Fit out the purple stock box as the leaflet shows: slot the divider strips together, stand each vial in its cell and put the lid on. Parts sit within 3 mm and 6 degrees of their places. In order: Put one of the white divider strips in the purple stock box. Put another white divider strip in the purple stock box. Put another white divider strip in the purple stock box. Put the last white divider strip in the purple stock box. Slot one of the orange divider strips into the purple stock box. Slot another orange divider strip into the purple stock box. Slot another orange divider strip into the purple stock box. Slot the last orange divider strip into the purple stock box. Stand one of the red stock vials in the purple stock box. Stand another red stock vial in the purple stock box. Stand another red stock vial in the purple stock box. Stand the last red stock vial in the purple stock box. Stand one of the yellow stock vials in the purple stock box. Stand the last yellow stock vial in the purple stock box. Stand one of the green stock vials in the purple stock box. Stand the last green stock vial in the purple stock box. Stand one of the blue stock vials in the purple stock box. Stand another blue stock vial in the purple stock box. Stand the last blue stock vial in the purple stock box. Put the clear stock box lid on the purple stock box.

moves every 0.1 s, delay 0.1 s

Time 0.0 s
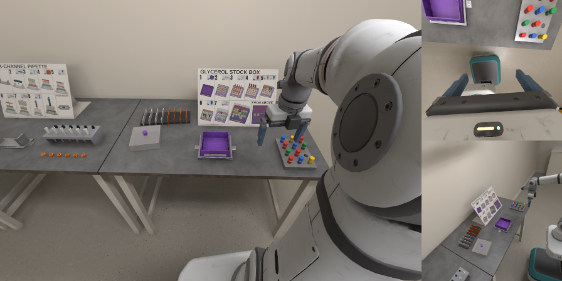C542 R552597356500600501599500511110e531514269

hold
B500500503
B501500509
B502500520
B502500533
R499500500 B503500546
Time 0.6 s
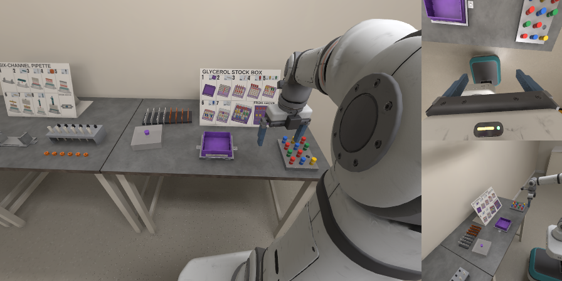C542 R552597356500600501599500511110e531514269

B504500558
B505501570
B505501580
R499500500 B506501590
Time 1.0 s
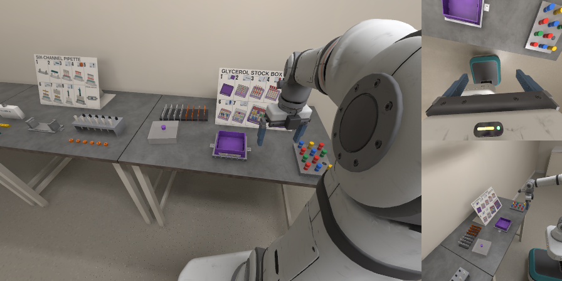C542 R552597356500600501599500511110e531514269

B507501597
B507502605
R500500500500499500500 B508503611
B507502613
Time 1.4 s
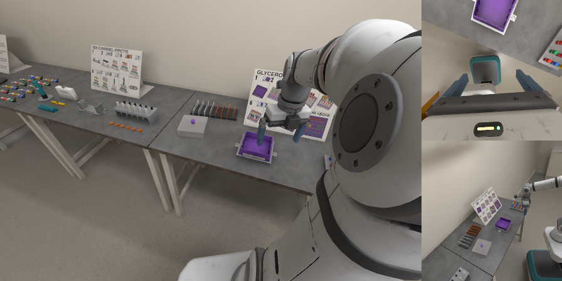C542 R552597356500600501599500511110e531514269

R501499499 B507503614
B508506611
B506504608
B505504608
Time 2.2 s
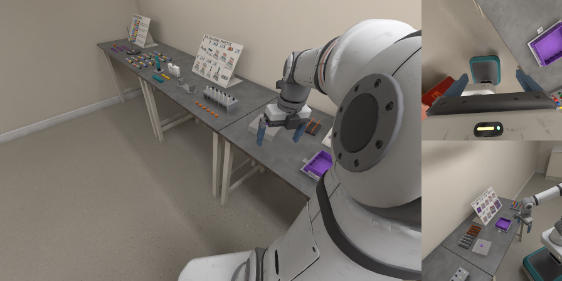C542 R551597356500600501599500512110e530514270

R495502503 B503507562
B502507556
B502510544
R497501502 B500508535
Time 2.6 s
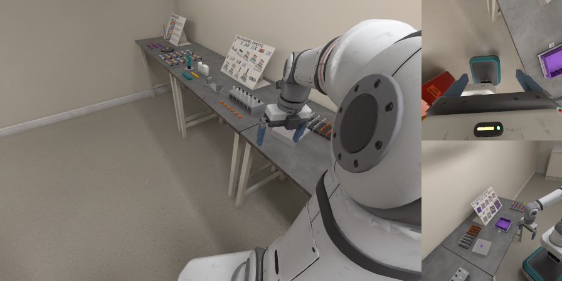C542 R552597356500600501599500512110e531514269

R504499498500501500500 B499509526
hold
hold
R502500499
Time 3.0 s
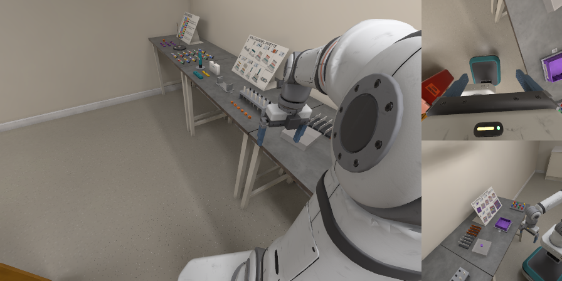C542 R552597356501600500599499511110e531514269

hold
hold
hold
hold
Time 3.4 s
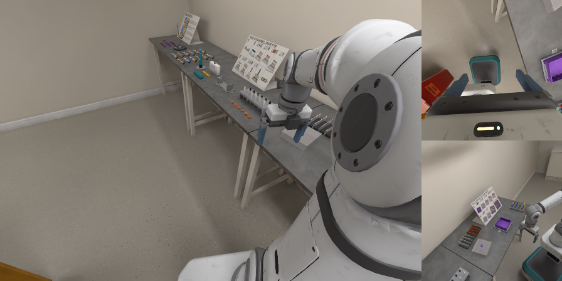C542 R552597356501600500599499511110e531514269

hold
hold
B501500498
B502500492
B502500482
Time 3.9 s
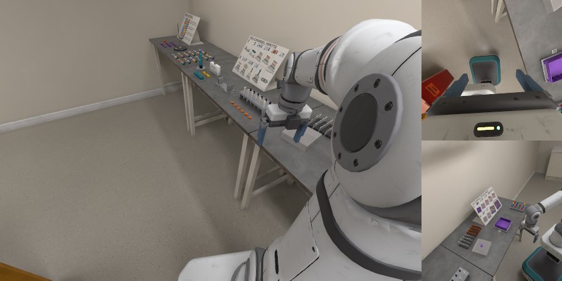C542 R552597356501600501599499511110e531514269

B504500470
R501499499 B508499457
B511499444
B513499433
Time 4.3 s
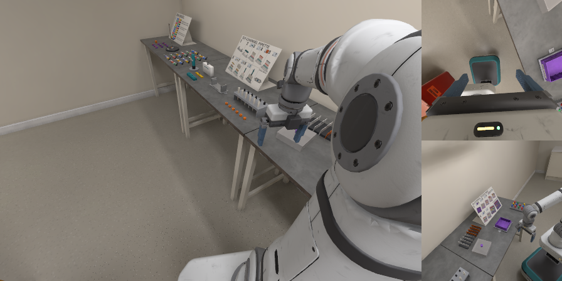C542 R553597356501600500599499511110e531514268

R500500499 B516498421
B519497412
R501501501 B520497403
B522496396
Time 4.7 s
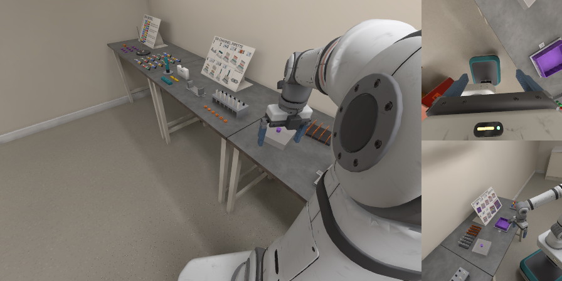C542 R553597356501600500599499511110e531514268

R501500500 B524495391
R502500501500501500500 B525495387
B525495385
R499499498 B526492384
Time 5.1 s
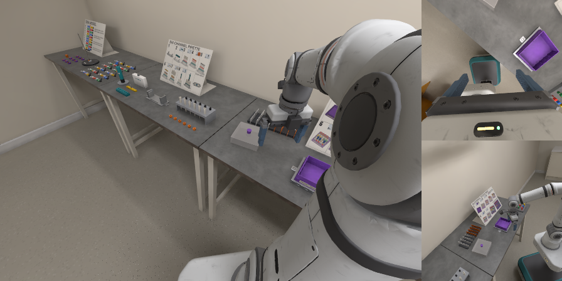C542 R553597356501600500599499510110e531514268

B526492387
B523494391
B526489400
B526488412
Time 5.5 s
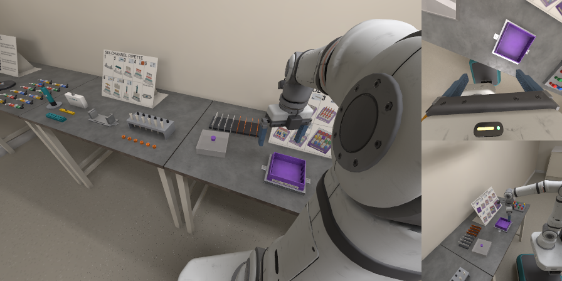C542 R554596356501600501599499510110e531513269

R500501501 B522494424
B523489433
R504503505 B520488440
B514491444
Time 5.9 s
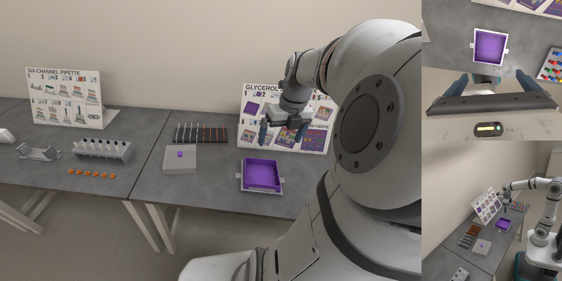C543 R552598355500600500599500510110e529514266

B513487453
B511486458
R500500501500499500500 B509487459
B508485465
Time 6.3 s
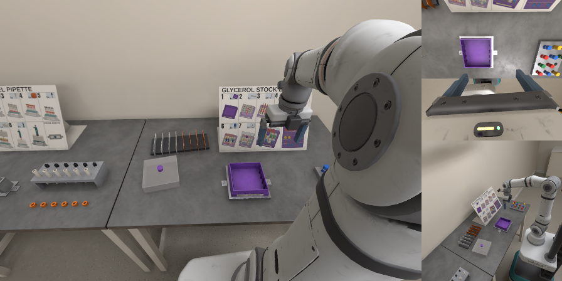C542 R553597356501600500599499510110e531514269

B506484475
B503485480
B500484488
R499501500
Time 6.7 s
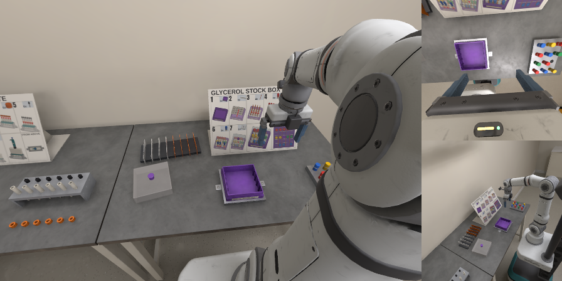C542 R553597356501600501599499511110e531514269

hold
hold
hold
hold
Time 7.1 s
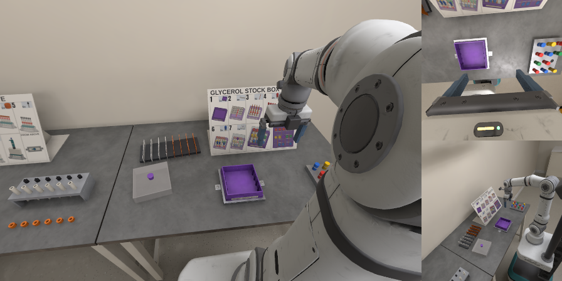C542 R552597356501600501599499511110e531514269

hold
R484504505500500500460 B500500500
R467508510500499500460
R457511514500499500460
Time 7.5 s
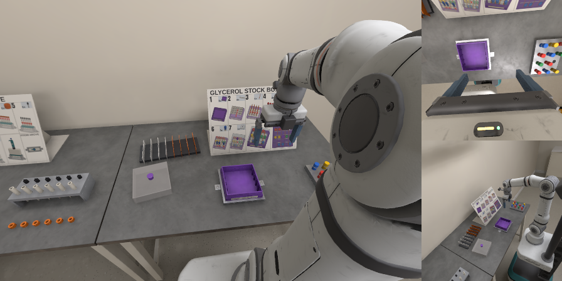C542 R547599357501600501599499511108e531514270

R453511515500499500460
R451512516500499500460
R450512516500499501460
R450512516500499501460
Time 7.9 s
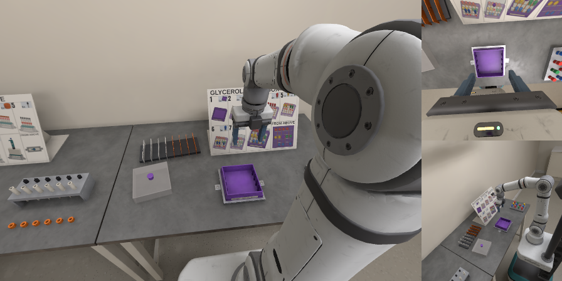C542 R527604364501600500599499513072e531514276

R450512516500499501460
R450512516500499501460
R450512516501499501465
R450512516501499500500
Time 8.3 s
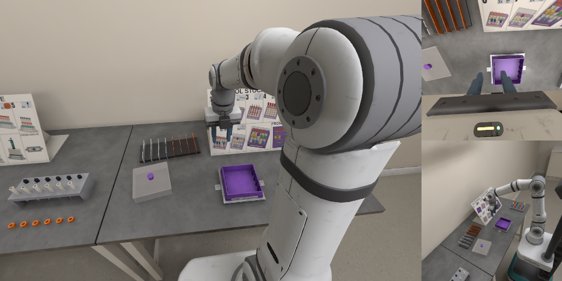C542 R506609371501600500599499514036e527515286

R450512516500499500500
R451513516500499501500
R451513516500499501500
R451512516500499501500
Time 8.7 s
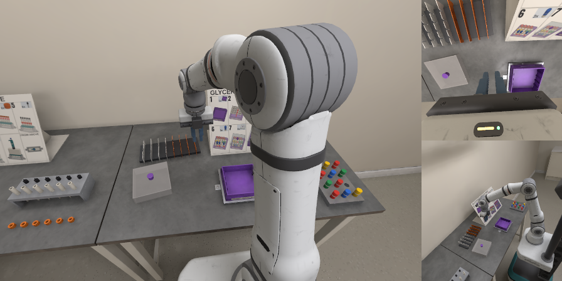C542 R484614378501600500599499516014e519519298

R450512516500498501500
R451512516
R451512515
R451512515500499500500
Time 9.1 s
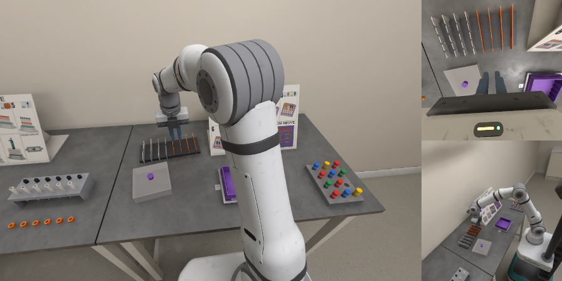C542 R463619385501600500598499518014e507526310

R451512516
R451513516501499501500
R451513515501499501500
R451512515
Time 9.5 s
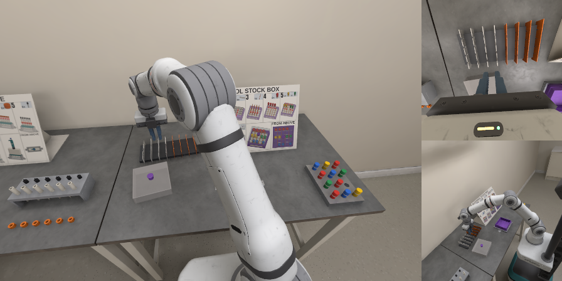C542 R441625392501600500598499519014e494536320

R453514515500499501500
R463523512500499501500
R475532508500498500500
R488531504
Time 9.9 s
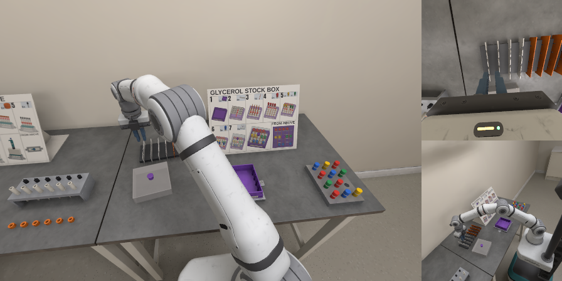C542 R423633398501600500598500521014e482550329

R496525501
R500513500
hold
R500500500
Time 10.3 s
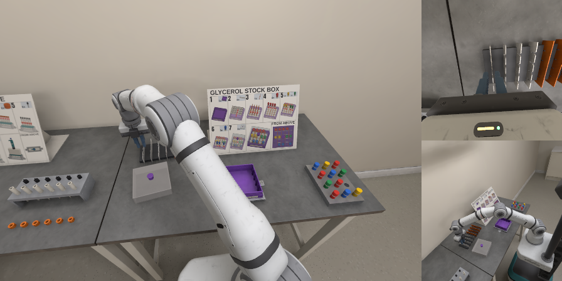C542 R421642399501600500598499522014e478556332

hold
R500500500
R501505500
R502511500
R501514500
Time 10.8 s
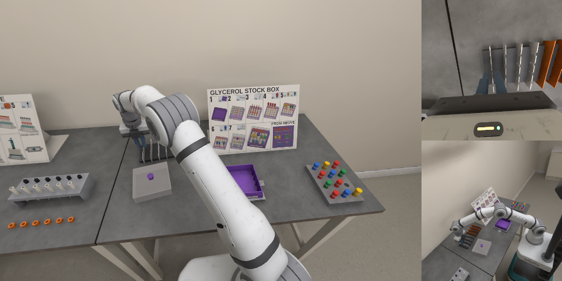C542 R421644399501600500598500522014e478557332

R500513500500501501486
R500508500
R501503500500500500500
hold
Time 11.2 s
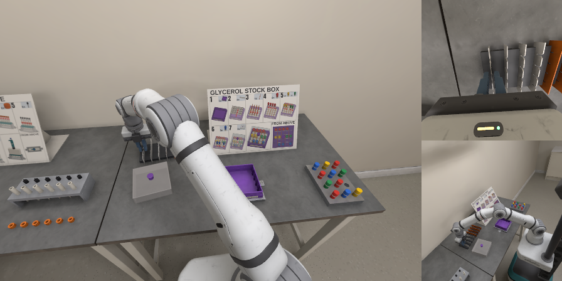C542 R421648399500600500598500521007e477558333

R500500500
hold
hold
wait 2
R500485500
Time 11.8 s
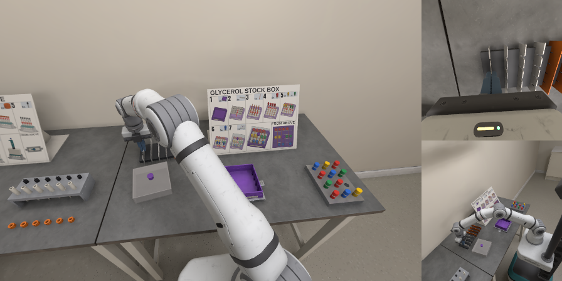C542 R421648399500600500598500521000e477558333

R502471499500499500500
R512463496500494500500
R524465492500489500500
R537476489501485500500
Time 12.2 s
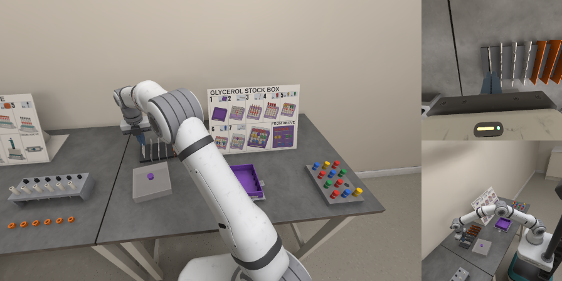C542 R425637398500600500596500527000e480553330

R546490486501483500500
R550498484500482500500
R551499484500482500500
R551499484500483500500
